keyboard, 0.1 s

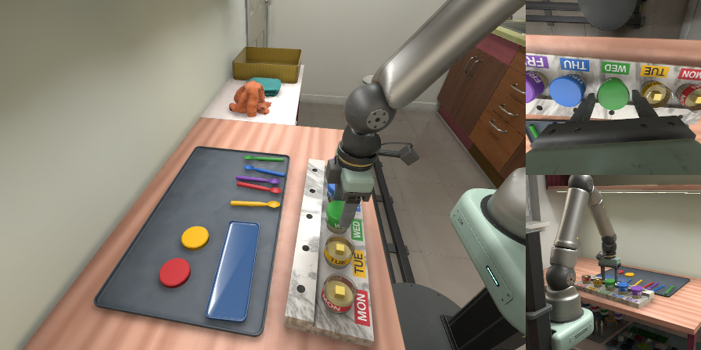R 169 404 387, 0 100 0, -5 0 -100, 67. Base. Camera 491, 0 63 77, 100 -1 0

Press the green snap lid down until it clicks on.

> r4
